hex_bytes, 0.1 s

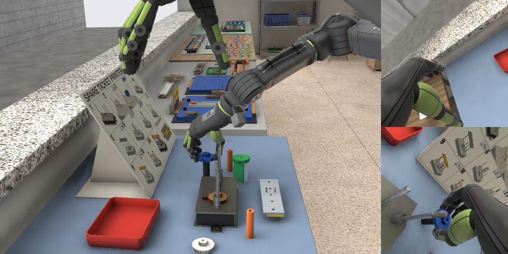R 25 444 1035, 3 97 26, -99 0 11, 36, tips 15 20 125, 21 70 125, 4 71 125, -13 65 122, -28 67 109. L -19 104 554, 0 100 0, 100 0 -5, 96, tips 15 12 123, 21 -106 124, 4 -106 125, -13 -107 122, -28 -104 102. Base. Camera 513, -1 33 94, 100 3 0

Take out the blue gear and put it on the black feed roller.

800800800800800800C547FC77781280483F80E7F982C80E800800800800800800800800800800800800000800800800800800800800800800800800800800800800800800800
